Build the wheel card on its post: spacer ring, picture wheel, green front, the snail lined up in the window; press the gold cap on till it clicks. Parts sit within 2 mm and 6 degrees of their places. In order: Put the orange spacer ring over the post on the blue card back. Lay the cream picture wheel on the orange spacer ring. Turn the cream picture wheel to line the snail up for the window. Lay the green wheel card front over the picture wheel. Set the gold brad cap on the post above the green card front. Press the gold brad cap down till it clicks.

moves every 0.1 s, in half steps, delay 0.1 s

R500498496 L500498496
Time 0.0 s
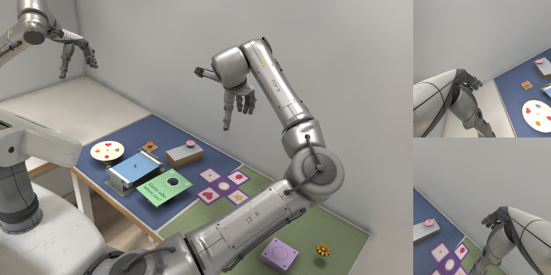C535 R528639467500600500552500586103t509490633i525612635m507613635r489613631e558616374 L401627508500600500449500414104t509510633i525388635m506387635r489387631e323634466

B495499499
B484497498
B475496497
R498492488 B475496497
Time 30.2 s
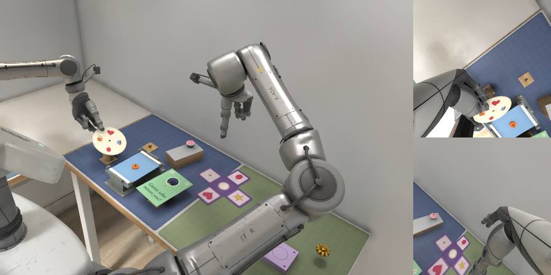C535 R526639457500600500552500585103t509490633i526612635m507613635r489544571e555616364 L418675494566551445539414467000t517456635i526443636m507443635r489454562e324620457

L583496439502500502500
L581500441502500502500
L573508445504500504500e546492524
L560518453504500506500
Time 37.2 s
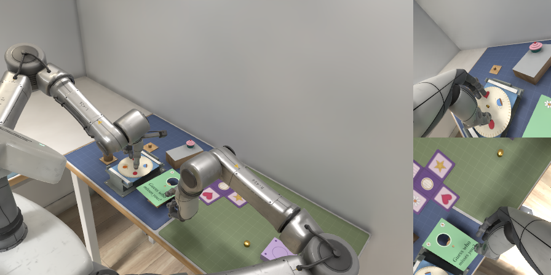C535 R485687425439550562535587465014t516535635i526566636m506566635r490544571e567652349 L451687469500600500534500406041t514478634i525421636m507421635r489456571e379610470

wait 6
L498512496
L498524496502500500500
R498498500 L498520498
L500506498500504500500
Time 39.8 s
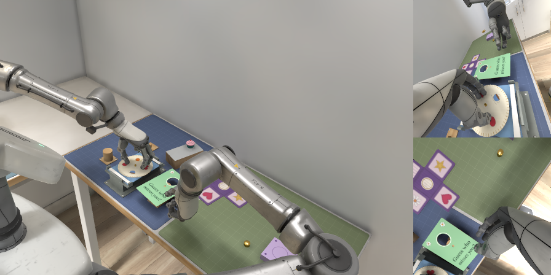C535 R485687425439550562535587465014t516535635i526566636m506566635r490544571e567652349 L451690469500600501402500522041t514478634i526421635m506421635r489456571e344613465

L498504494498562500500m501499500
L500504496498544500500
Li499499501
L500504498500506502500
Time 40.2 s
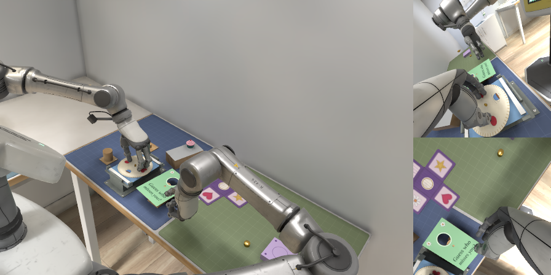C535 R485687426439550561535587465014t516535635i526566636m506566635r490544571e567652350 L451690469501600501421500561041t514478634i526421635m507421635r489456571e349622470

L498504496
Lt500499500
Li500499500
hold
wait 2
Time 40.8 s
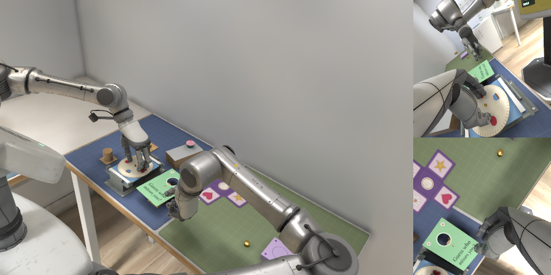C535 R485687425439550562535587465014t516535635i526566636m506566635r490544571e567652349 L451690468500600500423500563042t514478634i525421636m507420635r489456571e350623470

Li501499500m499500500
L500504498500502500500
L500504498500510500500
L498504498500516500500
L498504498500518500500t500499501
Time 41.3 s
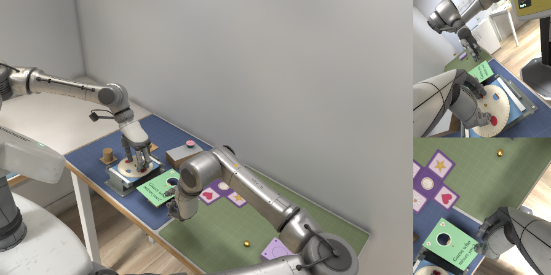C535 R484687425439550562535587465014t516535635i526566636m506566635r490544571e567652349 L451690468500600500425500566041t514478634i526421635m506421635r489456571e351623470

L498504498500516500500
Lm501500501
L500504498t500499500i500500501
hold
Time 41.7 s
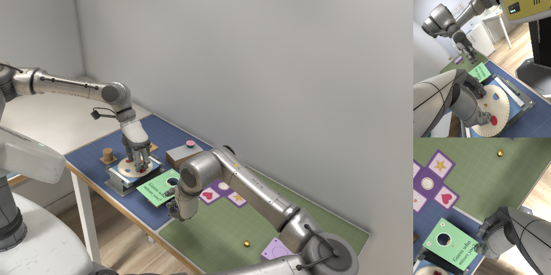C535 R485687425439550562535587465014t516535635i526566636m506566635r490544571e567652349 L451690468500600500431500573041t514477635i526420635m507421635r489456571e353624471

hold
Lt500499499
hold
hold
Li500499500
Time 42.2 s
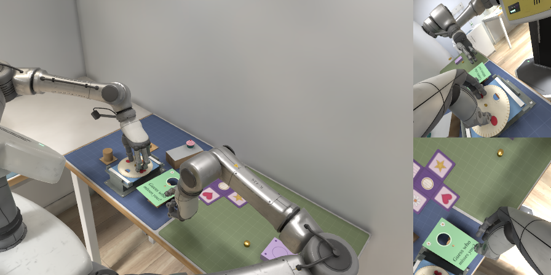C535 R484687425439550562535587465014t516535635i526566636m506566635r490544571e567652349 L451690468500600500431500573040t514477634i526421636m507421636r489456571e353624471

Lm500499500
Lt500501500i500499499
hold
hold
R498516502 L498492498t499504500i499497500m500496500
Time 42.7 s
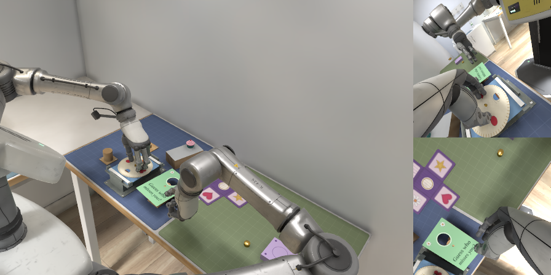C535 R485687425439550562535587465014t516535635i526566636m506566635r490544571e567652349 L451690468500600500432500573040t514477634i526421635m507421635r489456571e353625471

R494532506 L496478500500498500500t499505500i499496500m500495500
R490534510 L486460508500488500500t499503500i500498500m500497499e484480490
R484526514t501504500i500497500m500499501 L474448518500478500500m500499500e468470482
R480514516t501507500i500494500m500496501 L464438524500468500500m500501500e454470476
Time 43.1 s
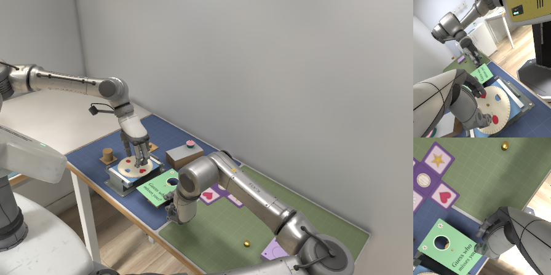C535 R483693428439550561535587465014t516535635i526566636m506566635r490544571e566655351 L449685470500600500427500569047t513481634i525417635m507417635r489456571e351622470

R480504516i500494499 L458434528500464500500e450470471
R488500510t501506500i500493500m500494500 L456438532500464500500
R496500502t501505500i500494500m500494500 L454444534500464500500
Rt500500499i499496500m500494500 L454454534500462500500
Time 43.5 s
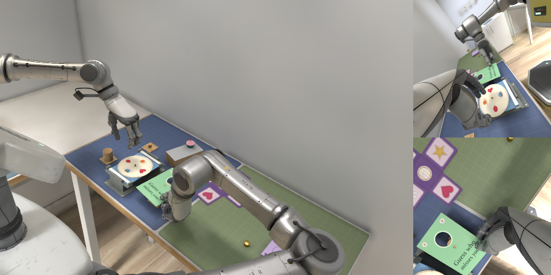C535 R480695431439550561535587465003t517542635i526560636m506562636r490544571e564657356 L442673476500600500414500551047t513481634i526418635m507418635r489456571e339616464

Rt500503499m500499499 L454464532500462500500
Rt501508497i499496498m500498498r500500499 L454474532500464500500
Rt501512497i499496498r500500497 L454478534502464500500
Rt501510497 L452482536502462502500
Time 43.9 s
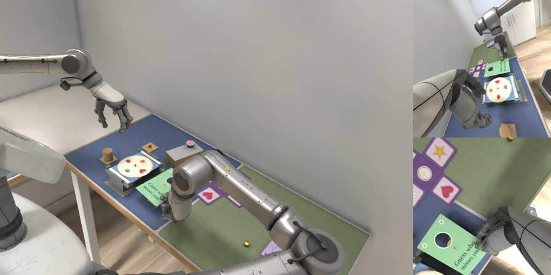C535 R480695431439550561535587465000t517542635i526557636m507559635r490544570e564657356 L430664484501600500402501521047t513481634i526418635m507418635r489456571e328613457

Rt501509498m500497499r500500497 L450484535500462502500e466494472
Rt501508497i499495498r500500497 L448484535500464500500e468494472
Rt501508497r500500497 L450484537502464500500
L450486537502462500500
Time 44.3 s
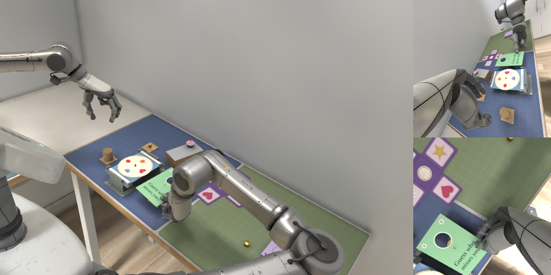C535 R480695431439550561535587465000t517543635i526558636m507559636r490544566e564657356 L419661493500600500400500493047t513481634i526418635m507418635r489456571e320612450

Rt501508498r500501497 L450486535500462500500
L448486535500464500500
L450486535502464502500
Rt501508497r499501498 L454486534502466502500
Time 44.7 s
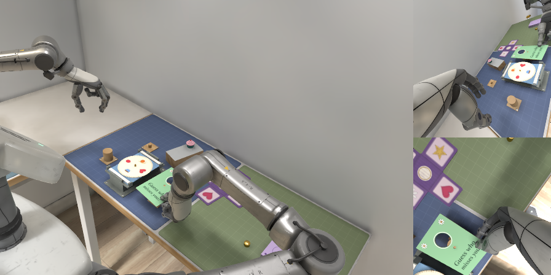C535 R480695431439550561535587465000t517543635i526558636m507559636r490545563e564657356 L408659502501600500406501466047t513481634i526418635m507418635r489456571e313613445

L462488528502472500500
L476492516500482500500
hold
hold
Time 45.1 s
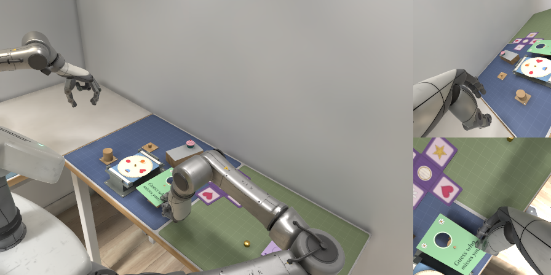C535 R480695431439550561535587465000t517543634i526558636m507559636r489545562e564657356 L401657507501600500414500450047t513481634i526418635m507418635r489456571e309614442

hold
hold
hold
R502500498 L504496496
hold
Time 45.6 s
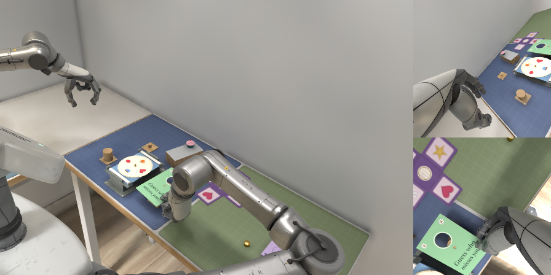C535 R480695431439550561535587465000t517543634i526558636m507559636r489545562e564657356 L401657507500600500413500450047t513481634i526418635m507418635r489456571e310614442

hold
R502498498
hold
R502494498t500508498i499496499m500497498
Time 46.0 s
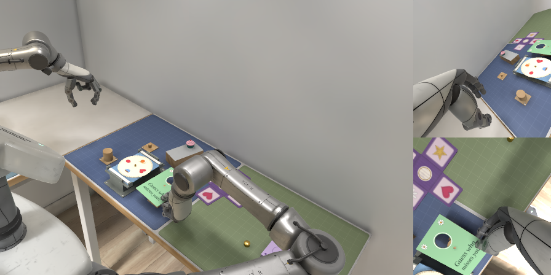C535 R480695431439550561535587465000t517543634i526558636m507559636r489545562e564657356 L402657507500600500413500450047t513481634i526418635m507418635r489456571e310614442

R500472496t500508498
R500446496t500508498
R498430498t500508498
R492428504t500508498
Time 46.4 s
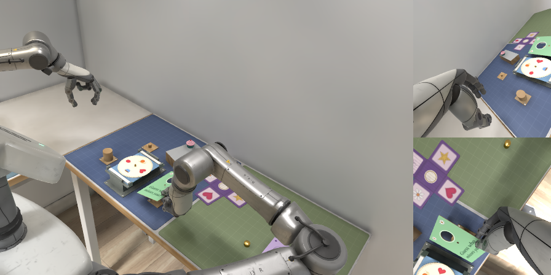C535 R480687431439550562536587465000t517544635i526557636m507558635r489545562e564653356 L402657507500600500413500450047t513481634i526418635m507418635r489456571e310614442

R474438520498498500500t500508497e480458542
R452452538498496498500t500508497
R433472553498494498500t500507497
R423490561498494498500t500507497
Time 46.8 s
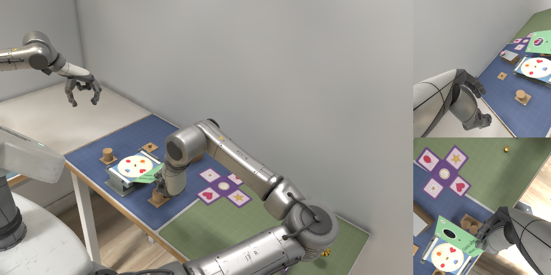C535 R473675437438551560537586464000t517544634i526557636m507558635r489545562e560644365 L402657507500600500413500450047t513481634i526418635m507418635r489456571e310614442

R421498563498494498500t500507497
R423498561498494496500t500508498
R438504547498494494500t500508498
R454508534496496494500t500508498
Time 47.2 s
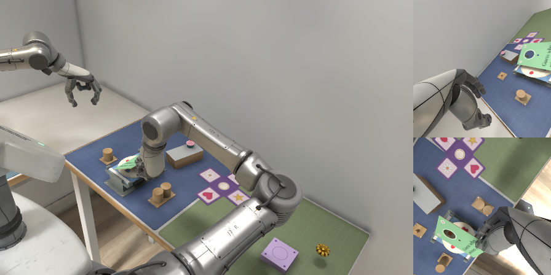C535 R457675450437555555541583464000t517544634i526557636m507558635r489545562e546642385 L402657507500600500413500450047t513481634i526418635m507418635r489456571e310614442

R478506516t500507498
R494500504t500507497
Rt500507498
Rt500507498m500498500
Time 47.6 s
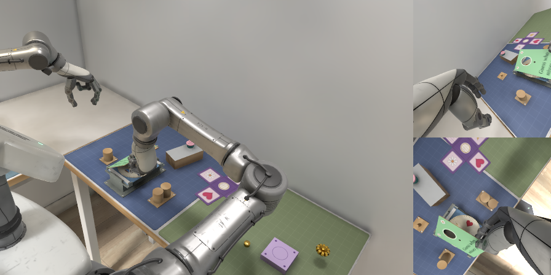C535 R452677454438557553543582462000t517544634i526557636m507558635r489545562e539641391 L402657507500600500413500450047t513481634i526418635m507418635r489456571e310614442

Rt500507498
Rt500508497
Rt500507498m499498499
Rt500507498
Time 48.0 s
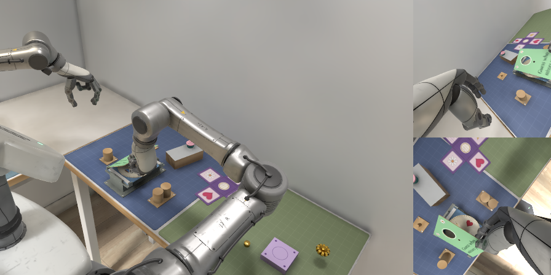C535 R452677454437557553543582463000t517544634i526557636m507558636r489545562e539641391 L402657507500600500413500450047t513481634i526418635m507418635r489456571e310614442

Rt500507498
Rt500507498
R500510496500504500500t500506498r500500501
R502522494498506500500t499506498m500499499
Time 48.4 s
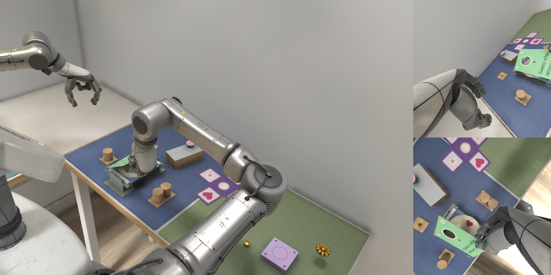C535 R452677454438557553543582463000t517544635i526557636m506558635r489545562e540641391 L402657507500600500413500450047t513481634i526418635m507418635r489456571e310614442

R506530490498504498500t499505498i499497499
R512534488496502498500t499505498r500500501
R510534490496500498500t499505498r500500502
R506532492496500498500t499505499
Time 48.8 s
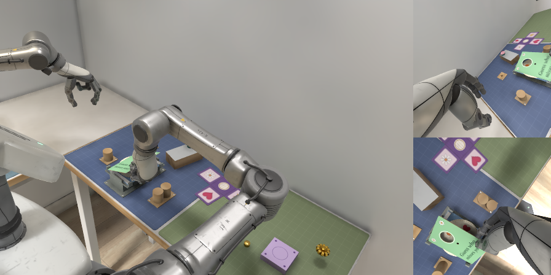C535 R454684453440559554543581459000t517544634i526558636m506559635r489545563e540644391 L402657507500600500413500450047t513481634i526418635m507418635r489456571e310614442

R502524496496500496500t499505499
R500516498t499505499
R500506500498500498500t499505498
R500502498t499505498r500499501
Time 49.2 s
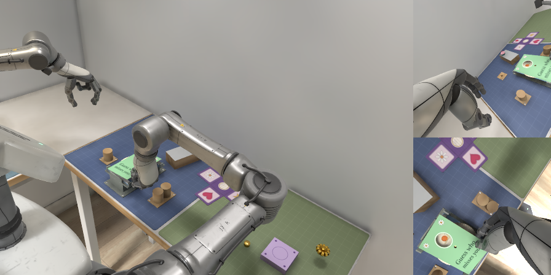C535 R454689452441561552544579458000t517544635i526558636m506560635r489545564e540647391 L402657507500600500413500450047t513481634i526418635m507418635r489456571e310614442

Rt499504498
Rt499504499
Rt499504499
Rt499505499
Rt499504499i499497499
Rt500501500i500499500m500499500
Rt500499500i500501500m500501500
hold
Rt500499500i500501500m500501500
Rt500499500i500501500m500501500
Rt500497500i500502500m500502500
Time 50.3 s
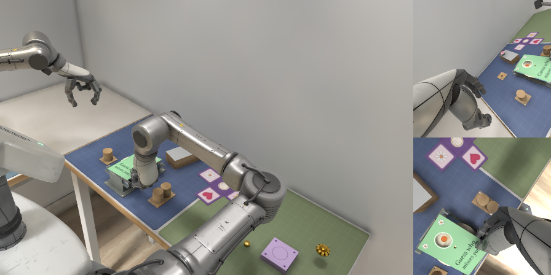C535 R454689452441562552545579457001t517542635i526560636m507561636r489544565e540647391 L402657507500600500413500450047t513481634i526418635m507418635r489456571e310614442

Ri500502500
hold
Rm500499500
hold
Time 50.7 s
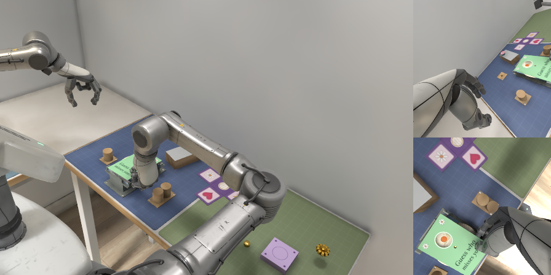C535 R454689452441562552545579457006t517540635i526562636m507563636r489544565e540647391 L402657507500600500413500450047t513481634i526418635m507418635r489456571e310614442

R502498496
R506498494
R508498492
R510498488
